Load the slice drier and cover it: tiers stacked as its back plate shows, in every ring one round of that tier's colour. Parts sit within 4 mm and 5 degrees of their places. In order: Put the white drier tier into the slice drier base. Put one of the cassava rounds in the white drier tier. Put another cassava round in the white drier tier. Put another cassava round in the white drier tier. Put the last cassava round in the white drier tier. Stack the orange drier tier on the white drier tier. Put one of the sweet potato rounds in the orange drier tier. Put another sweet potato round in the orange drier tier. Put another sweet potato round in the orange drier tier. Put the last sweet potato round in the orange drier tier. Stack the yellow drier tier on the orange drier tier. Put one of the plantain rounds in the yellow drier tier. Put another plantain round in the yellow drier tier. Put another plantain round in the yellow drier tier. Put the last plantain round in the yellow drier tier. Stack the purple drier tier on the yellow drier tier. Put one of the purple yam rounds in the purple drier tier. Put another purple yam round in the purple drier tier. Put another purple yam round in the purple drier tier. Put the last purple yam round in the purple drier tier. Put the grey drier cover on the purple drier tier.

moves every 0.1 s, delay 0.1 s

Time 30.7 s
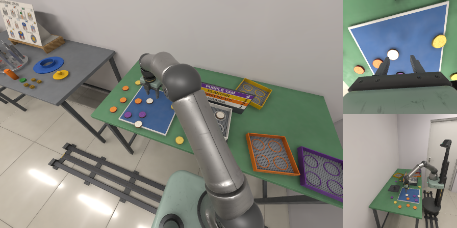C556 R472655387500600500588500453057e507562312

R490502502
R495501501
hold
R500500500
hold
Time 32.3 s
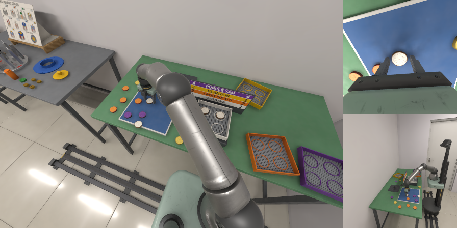C556 R466669388500600500588500453057e503571315

hold
hold
R500500500500501500485
hold
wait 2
R500495500
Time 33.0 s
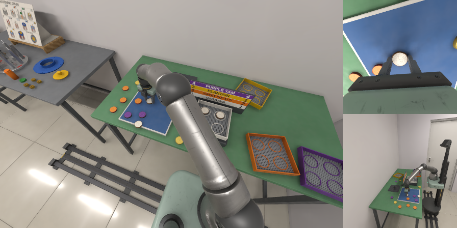C556 R467669388500600500588500452044e503571315

R501487499
R510480494
R524477486500499500500
R536477479
R543481475500498500500
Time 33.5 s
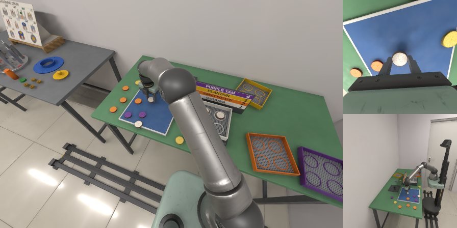C556 R472662385500600500588501453044e506562312

R545484473
R546486473499498499500
R546487472499498499500
R546488473499498500500
R546488472500497500500
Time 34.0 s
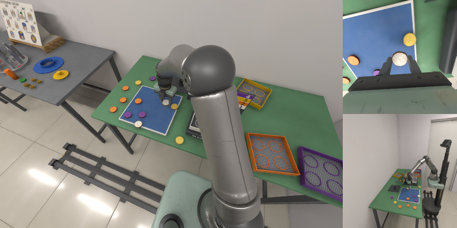C556 R496653370500600500590500456044e520542300

R546488473
R546487472499498500500
R546488473499497500500
R546488473
R546488472500498499500
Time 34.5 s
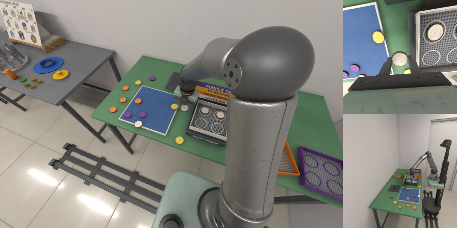C556 R522646355499600500592501460044e534530286

R546489473500498500500
R547491473499498500500
R547496473499498499500
R546502472
R541513476
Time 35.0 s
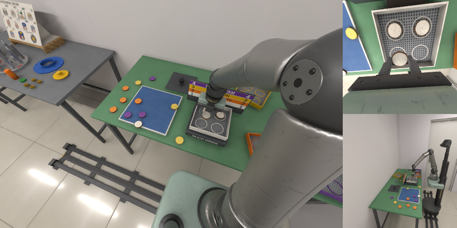C556 R548641339500600500593500464044e544523271

R530526482500500500500
R517530490
R507525496
R502517499e497506515
R500510500
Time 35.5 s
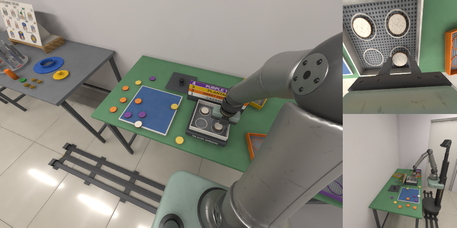C556 R562653331500600500593500464044e548524275

R499505500
hold
hold
hold
R500500500500500500513
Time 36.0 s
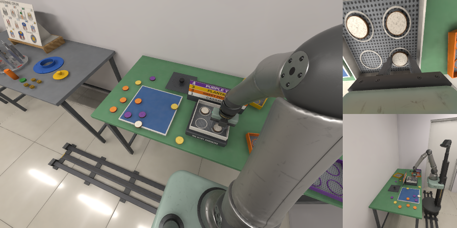C556 R562656331500600500593500464044e547525277

hold
hold
hold
R500495500
R499485500
R491476501
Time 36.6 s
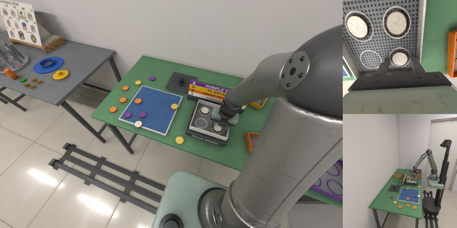C556 R562655331500600500593500464057e547525276

R478471503
R464475505
R453485506
R447496507
R445503507
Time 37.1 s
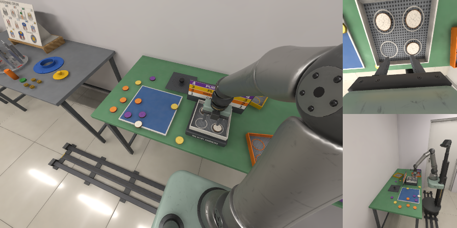C556 R547643333500600500593500464057e543522267

R445506507
R445508507
R445509507
R445510507
R446510507
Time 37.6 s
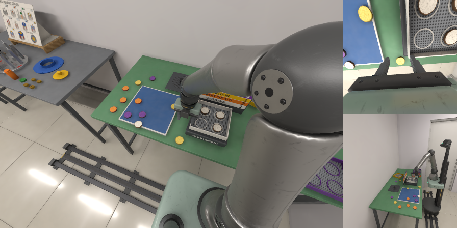C556 R519645336500600500593500464057e534525274

R446509507
R446509507
R446509507
R446509507
R446509507
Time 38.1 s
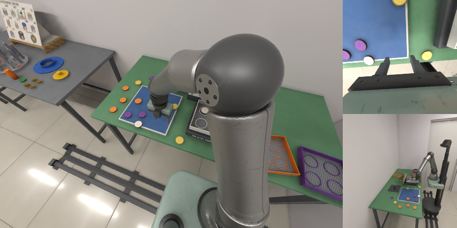C556 R486651341500600500593500464057e520532283

R447509506
R450508506
R459507505
R471505504
R483503502
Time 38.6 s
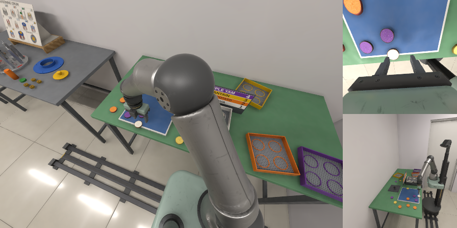C556 R459656344500600500593500464057e505542290

R490501502
R496501501
hold
R500500500
hold
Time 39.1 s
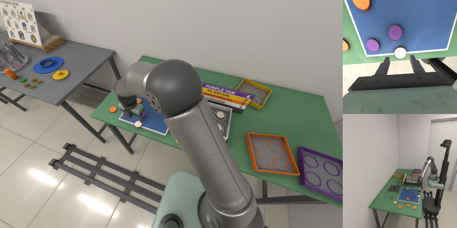C556 R453656345500600500593500464057e502544291

hold
R501506499
R502514498
R501521498
R501524499
R500520500
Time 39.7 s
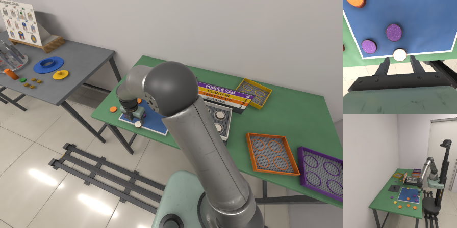C556 R454663345500600500593500464057e501546292

R500513500
R500507499
R500504500
R500502500
hold
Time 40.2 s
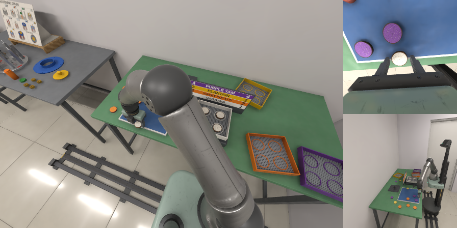C556 R454669344500600500593500464057e499550294

R500500500
hold
R500500500500500499485
hold
hold
hold
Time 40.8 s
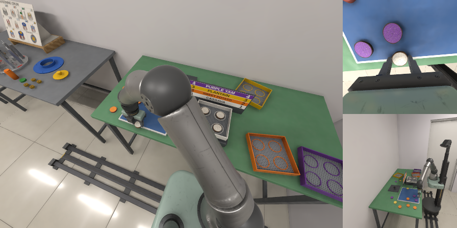C556 R454669344500600500593500464044e499550294

R500499500
R501492500
R504484500
R516478499
R530477498
R541478498
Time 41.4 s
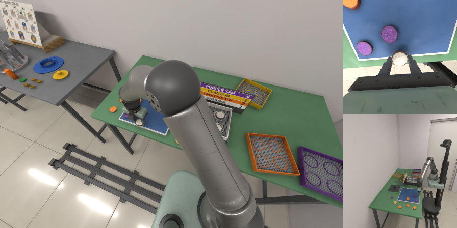C556 R459662344500600500593500464044e502546292

R545480498
R548483498
R549485497
R549485497
R549485497
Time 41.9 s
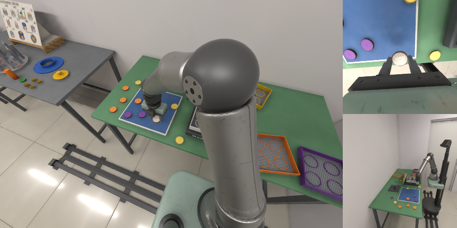C556 R484652343500600500593500464044e518534285

R550486497499500500500
R549487497
R549487497500500500500
R549487497
R550489497
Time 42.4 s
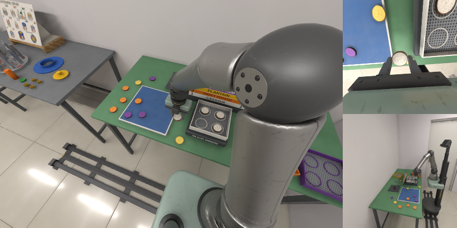C556 R512644341500600500593500464044e532526277

R550493497
R550500497
R546509498
R534521499
R519529499
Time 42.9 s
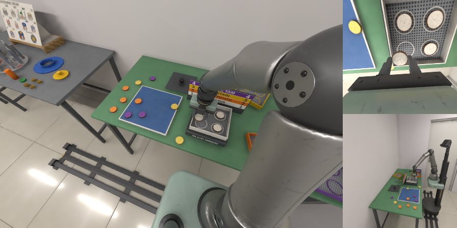C556 R538644339500600500593500464044e541524273

R508525499
R503518499
R500511500
R499506501
hold
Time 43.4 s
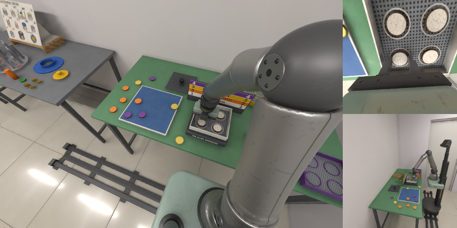C556 R542655339500600500593500464044e542527281

R500501500
hold
hold
R500500500500500500514
hold
hold
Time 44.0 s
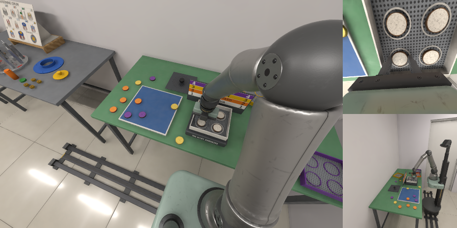C556 R542656339500600500593500464058e542527281

hold
R500498500
R500491500
R503483498
R514477493500499500500
R526476486500498500500
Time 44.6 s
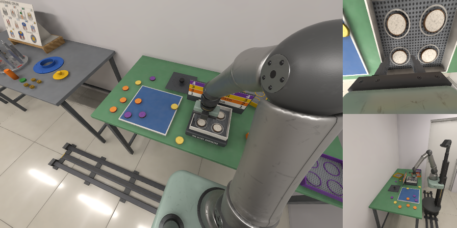C556 R542653339500600500593500464058e542526278

R536483480500497500500
R542492476500495500500
R545498475500494500500
R546501475499493500500
R545503475499493500500
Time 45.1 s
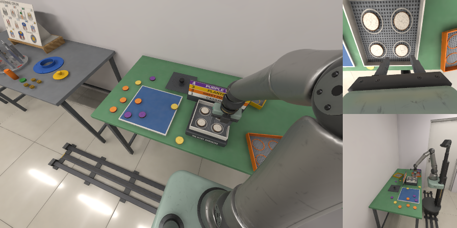C556 R562644328500600500596500471058e548521265

R545504475500494499500
R545504475500494499500
R545505476500493500500
R544507476500494500500
R541508477500496499500
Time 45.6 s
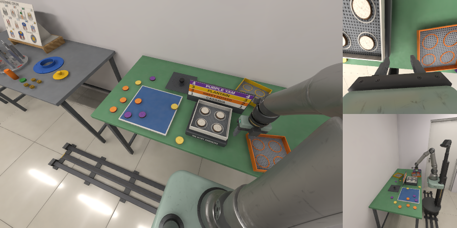C556 R587646314499600500599501484058e554521262

R533509482500497499500
R524511488
R513513493e507505515
R504514498e504505514
R499511500
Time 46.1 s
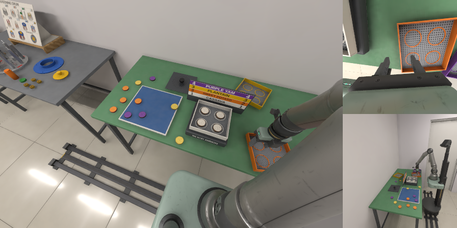C556 R603652305500600500599500489058e560523267

R500506500
hold
hold
hold
R500507500500500500474
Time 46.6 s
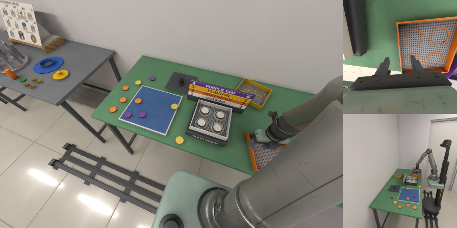C556 R603655305500600500599500489058e561524269

R500516500
R500523500
R499526499
R500522499
R500515500
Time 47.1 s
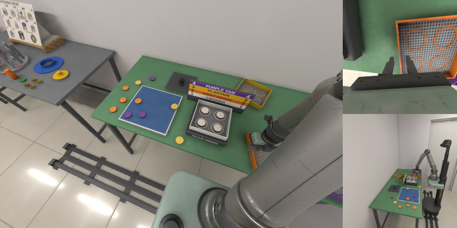C556 R603664305500600500599500489032e566528277

R500509500
R500505500
hold
hold
hold
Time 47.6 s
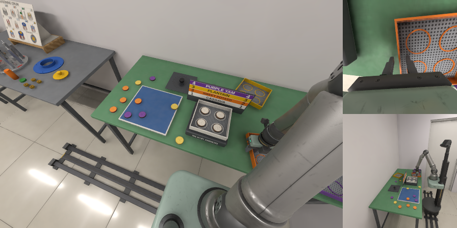C556 R603669305500600500599500489032e569530280

R500500500499501500468
hold
R499500500500500500500
hold
R500495500
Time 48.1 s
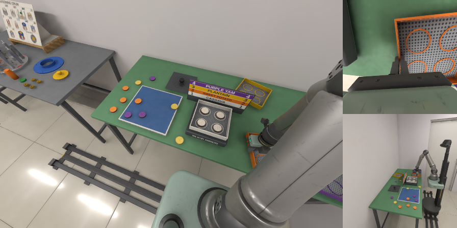C556 R603669305500600499599500488003e569530280

R500487500
R498475502
R494463505
R486459511
R476461517500501499500
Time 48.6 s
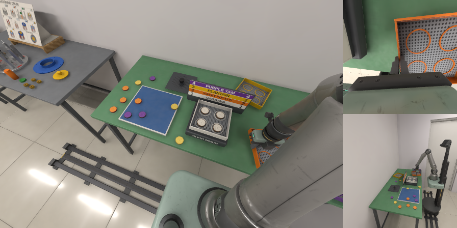C556 R601656306500600500599500488003e563525273

R469469523500503499500
R464477526500504500500
R460485528500504500500
R458490529500505500500
R458494530500505500500
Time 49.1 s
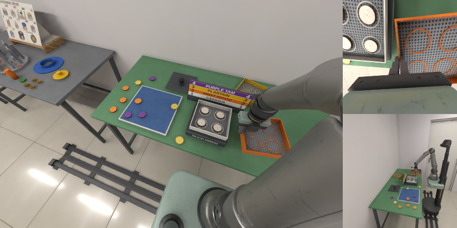C556 R581643320500600499598499481003e552521262

R459496531500505500500
R458496530500505500500
R458496529501505500500
R458496529501505500500
R458496530500505500500
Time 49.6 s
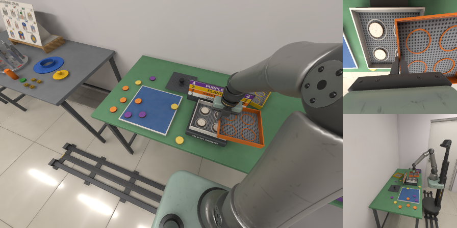C556 R558640337500600500596500471003e547522268

R459497530500504500500
R460497529500504499500
R465497525
R473497519500501500500
R484501512
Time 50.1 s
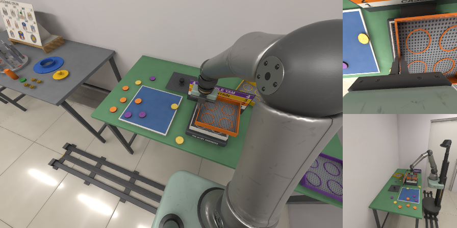C556 R537639352501600499593499465003e540526278

R493508505
R499510501
R501507499
R500503499
R500501500500500499500
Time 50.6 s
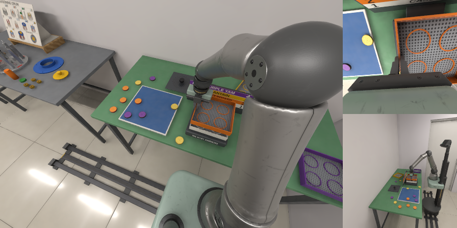C556 R534642354500600500593500464003e538528283

hold
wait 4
R501500499
hold
hold
hold
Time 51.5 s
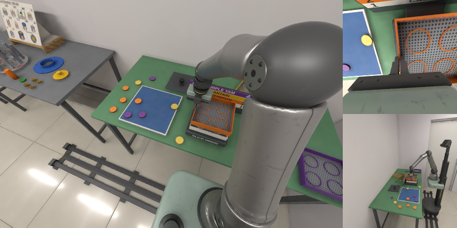C556 R534642354500600500593500464003e538528283

R500500500
R500503499
R499505499499500500500
R499505500
R500505500
R500504500500500499500
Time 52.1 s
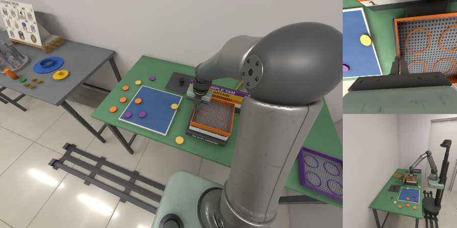C556 R534645354500600499593500464003e538529284

R500503500
R500503500
R501503499
R501502500
R500502500
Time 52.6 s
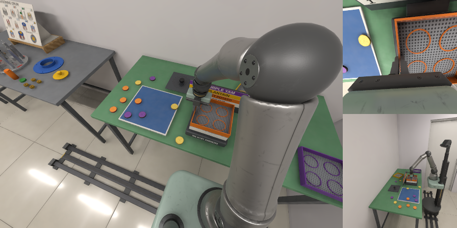C556 R534647353500600499593499464003e538529285

R500502500
R500502500
R500501500
hold
hold
R500500500500500500540
